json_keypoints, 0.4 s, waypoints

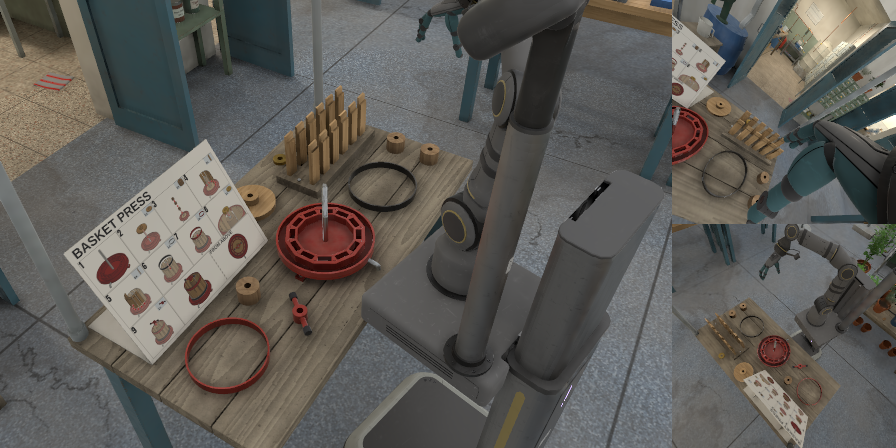R 329 -222 492, 0 0 -100, 100 0 0, 81, tips 13 -10 103, 18 89 104, 3 90 105. Base. Camera -308 763 1108, 49 -52 -70, -73 -69 0
{"arm": {"points": [328.7, -221.9, 611.7, 278.6, -221.9, 491.6, 379.2, -221.9, 491.8], "thumb": [12.6, -10.3, 103.3], "index": [17.8, 89.0, 104.3], "middle": [3.4, 89.6, 105.3]}, "base": [0.0, 0.0, 0.000]}

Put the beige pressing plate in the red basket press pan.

{"arm": {"points": [404.2, -156.9, 506.9, 354.4, -139.1, 388.0, 454.9, -142.9, 387.9]}, "base": [0.0, 0.2, 0.000]}
